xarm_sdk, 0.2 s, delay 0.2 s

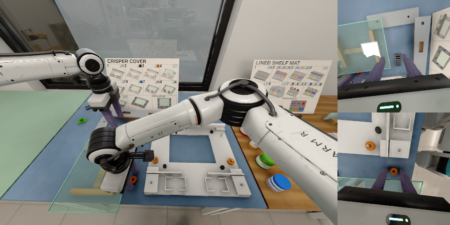R 272 140 19, 1 0 -100, -100 7 -1, 41. L 480 240 111, 0 0 -100, 100 1 0, 60. Base. Camera 151 2 497, 71 2 -71, 2 -100 0
right.set_servo_cartesian([271.7, 139.9, 18.8, -179.7, 0.1, -94.3])
right.set_gripper_position(272)
left.set_servo_cartesian([480.0, 239.5, 111.5, -179.8, -0.2, 90.6])
left.set_gripper_position(400)
base.move(0.0, 0.0, 0.0)

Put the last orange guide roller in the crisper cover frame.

right.set_servo_cartesian([271.7, 139.8, 13.8, -179.7, 0.2, -94.3])
right.set_gripper_position(6)
base.move(-0.1, 0.0, 0.0)
